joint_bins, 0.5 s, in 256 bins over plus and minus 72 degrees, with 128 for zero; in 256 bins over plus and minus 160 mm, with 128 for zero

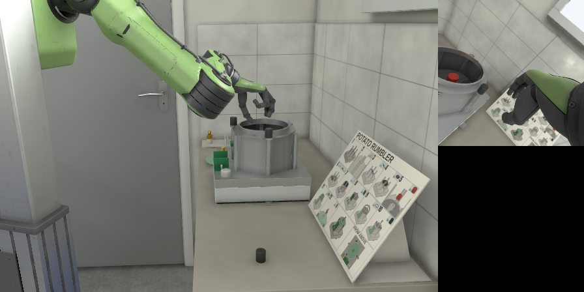R joints -8 51 118 -89 71, 430 -473 1081, 9 -26 -96, 57 -78 26, 42, tips 14 18 124, 24 75 125, 6 76 126, -10 40 66. Torso joints 884. Base. Camera -751 -714 1360, 91 29 -30, 30 -96 -2

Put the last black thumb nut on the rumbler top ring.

114 130 121 144 133 113 128 128 128 128 128 128 128 128 128 128 128 128 128 128 128 128
